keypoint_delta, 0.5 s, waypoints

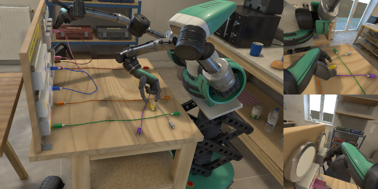R -396 356 1253, -56 81 19, -19 -35 92, 0, tips 13 37 124, 16 58 126, 7 45 63, -10 43 56, -22 42 51. L 83 526 888, 11 74 -66, -99 0 -17, 18, tips 16 -24 125, 15 -70 125, 6 -43 74, -10 -40 66, -21 -39 60. Base. Camera 569, 4 50 87, 100 -9 0

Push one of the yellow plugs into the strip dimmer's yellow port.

R493507496501502495498499503t507534483i507466481m500500500r500499500l501499500 L496500498501501500501501501t500500500i500500500m500501499r500500500l500500500 B500500500
